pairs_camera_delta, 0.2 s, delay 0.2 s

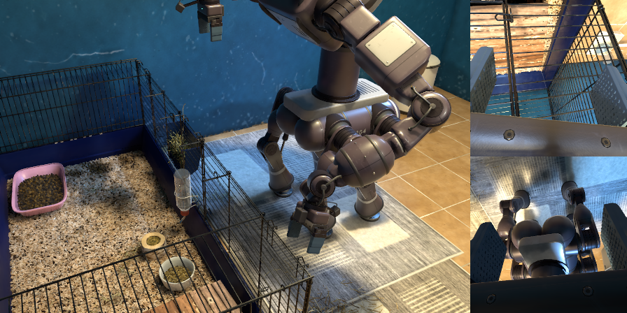R -87 -429 1470, 0 84 54, -43 -49 76, 94. L 195 241 1207, -26 95 16, 42 26 -87, 94. Camera 1316, 1 -84 -54

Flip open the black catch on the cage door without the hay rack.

R: position x=+0 y=+0 z=+0 | L: position x=-37 y=+80 z=+57 rotation rx=-5.4 ry=-1.6 rz=+3.2
